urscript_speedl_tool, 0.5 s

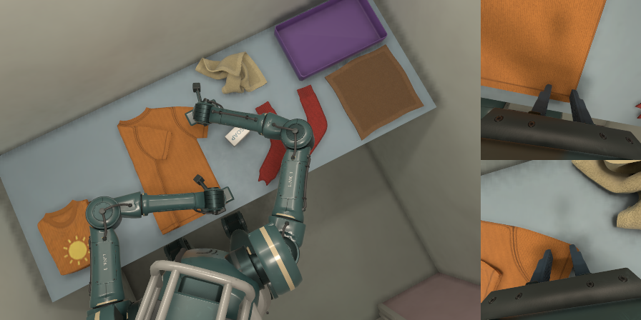R -137 1241 342, -15 95 28, 89 1 46, 34. L -74 1242 21, -1 100 0, 90 1 44, 36. Base. Camera 2061, 0 99 13, 100 0 0

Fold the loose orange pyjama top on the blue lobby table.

speedl(in_tool([0.000, 0.000, 0.009, 0.00, 0.00, 0.00]), a=5) # right
rq_move(177) # right
speedl(in_tool([0.000, 0.001, 0.010, 0.00, 0.00, 0.00]), a=5) # left
rq_move(172) # left
set_base([0.000, 0.000, 0.000])
